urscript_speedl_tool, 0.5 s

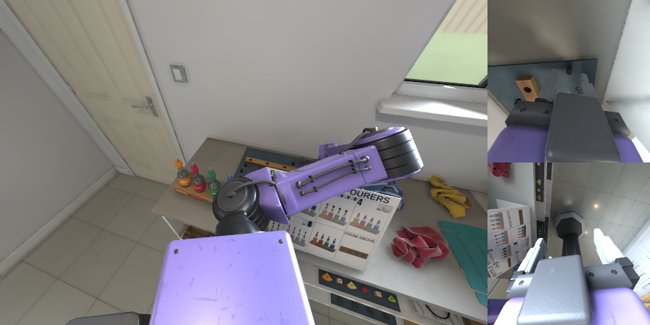R 438 270 -116, 0 100 0, 9 0 -100, 94. L 337 643 474, 0 100 0, -53 -1 -85, 42. Base. Head 85 46. Camera 703, 0 72 70, 100 0 0

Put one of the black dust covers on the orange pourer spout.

speedl(in_tool([0.000, 0.000, 0.000, 0.00, 0.00, 0.00]), a=5) # right
rq_move(0) # right
speedl(in_tool([0.000, 0.003, 0.043, 0.00, 0.00, 0.00]), a=5) # left
rq_move(161) # left
set_base([0.000, 0.000, 0.000])
set_head([0.00, 0.00])
